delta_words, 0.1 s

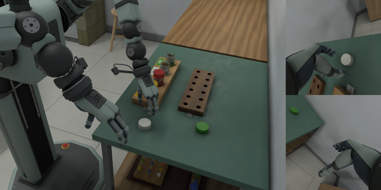R -74 436 424, 0 100 0, 93 0 -36, 81, tips 13 -10 103, 18 89 104, 3 90 105, -11 90 102. L 26 589 695, -1 100 1, -53 -2 85, 64, tips 13 -1 104, 20 -78 105, 5 -77 105, -8 -34 55. Base. Camera 667, 2 61 79, 100 -3 0

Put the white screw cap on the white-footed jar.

R near 1 L left 2 down 23 near 16 ccw 14 close 1t501501500i500500500m499500500r500500499 B500500500
